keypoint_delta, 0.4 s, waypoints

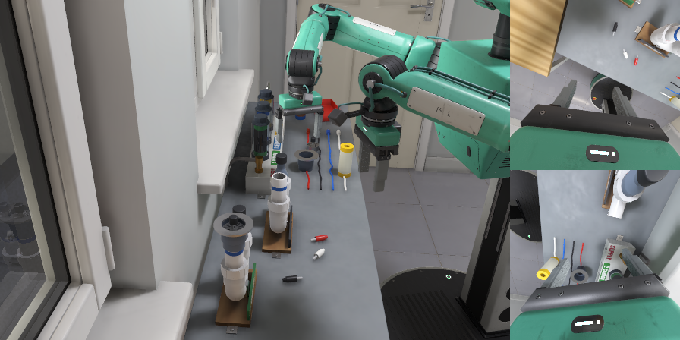R 126 620 1326, 0 100 0, -96 0 -29, 102. L 239 518 917, 1 100 0, -19 0 98, 70. Base. Camera 828, 0 48 88, 100 -1 0

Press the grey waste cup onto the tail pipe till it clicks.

R538555639487499533518501469 L500500501500500499500499499 B500500500
